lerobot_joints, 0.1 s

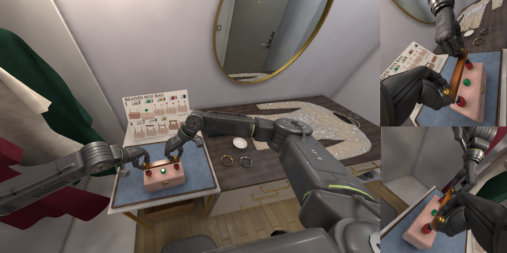R joints 72 33 -85 101 98 -58 -33, 437 -2 1051, -9 0 -100, -7 100 0, 13, tips 12 26 104, 19 51 105, 4 52 105, -9 34 48, -18 34 44. L joints 55 60 -72 129 53 -57 35, 429 131 1051, -5 -7 -100, -81 59 0, 14, tips 13 -25 104, 20 -52 105, 5 -51 104, -8 -33 49, -17 -33 44. Torso joints 866. Base. Camera 133 -14 1539, 70 -12 -71, -17 -98 0
{"right_j1.pos": 71.8, "right_j2.pos": 33.2, "right_j3.pos": -84.7, "right_j4.pos": 100.7, "right_j5.pos": 97.6, "right_j6.pos": -57.8, "right_j7.pos": -32.7, "right_grip.pos": 16, "right_thumb_x.pos": 11.7, "right_thumb_y.pos": 25.7, "right_thumb_z.pos": 104.2, "right_index_x.pos": 19.2, "right_index_y.pos": 50.9, "right_index_z.pos": 105.2, "right_middle_x.pos": 3.8, "right_middle_y.pos": 51.8, "right_middle_z.pos": 105.2, "right_ring_x.pos": -8.7, "right_ring_y.pos": 34.4, "right_ring_z.pos": 48.2, "right_little_x.pos": -18.0, "right_little_y.pos": 34.4, "right_little_z.pos": 43.5, "left_j1.pos": 55.3, "left_j2.pos": 60.5, "left_j3.pos": -71.7, "left_j4.pos": 128.6, "left_j5.pos": 53.4, "left_j6.pos": -56.6, "left_j7.pos": 35.5, "left_grip.pos": 17, "left_thumb_x.pos": 13.4, "left_thumb_y.pos": -24.9, "left_thumb_z.pos": 104.3, "left_index_x.pos": 20.4, "left_index_y.pos": -51.7, "left_index_z.pos": 105.4, "left_middle_x.pos": 5.4, "left_middle_y.pos": -50.5, "left_middle_z.pos": 104.4, "left_ring_x.pos": -7.8, "left_ring_y.pos": -33.3, "left_ring_z.pos": 48.6, "left_little_x.pos": -17.4, "left_little_y.pos": -32.7, "left_little_z.pos": 44.3, "t1.pos": 865.8, "forward.pos": 0.0, "left.pos": 0.0, "turn_left.pos": 0.0}

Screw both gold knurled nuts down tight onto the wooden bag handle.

{"right_j1.pos": 73.0, "right_j2.pos": 36.2, "right_j3.pos": -87.5, "right_j4.pos": 106.9, "right_j5.pos": 86.5, "right_j6.pos": -50.8, "right_j7.pos": -11.6, "right_grip.pos": 0, "right_thumb_x.pos": 15.0, "right_thumb_y.pos": 49.4, "right_thumb_z.pos": 94.7, "right_index_x.pos": 17.3, "right_index_y.pos": 37.8, "right_index_z.pos": 100.3, "right_middle_x.pos": 4.1, "right_middle_y.pos": 39.5, "right_middle_z.pos": 99.8, "right_ring_x.pos": -8.9, "right_ring_y.pos": 34.5, "right_ring_z.pos": 48.2, "right_little_x.pos": -17.6, "right_little_y.pos": 34.4, "right_little_z.pos": 43.4, "left_j1.pos": 58.8, "left_j2.pos": 60.8, "left_j3.pos": -73.9, "left_j4.pos": 123.5, "left_j5.pos": 68.7, "left_j6.pos": -51.5, "left_j7.pos": 12.7, "left_grip.pos": 0, "left_thumb_x.pos": 14.4, "left_thumb_y.pos": -46.5, "left_thumb_z.pos": 96.3, "left_index_x.pos": 17.9, "left_index_y.pos": -39.3, "left_index_z.pos": 100.9, "left_middle_x.pos": 4.4, "left_middle_y.pos": -43.0, "left_middle_z.pos": 100.9, "left_ring_x.pos": -8.8, "left_ring_y.pos": -34.3, "left_ring_z.pos": 47.8, "left_little_x.pos": -17.2, "left_little_y.pos": -33.1, "left_little_z.pos": 43.9, "t1.pos": 865.6, "forward.pos": 0.0, "left.pos": 0.1, "turn_left.pos": 0.0}
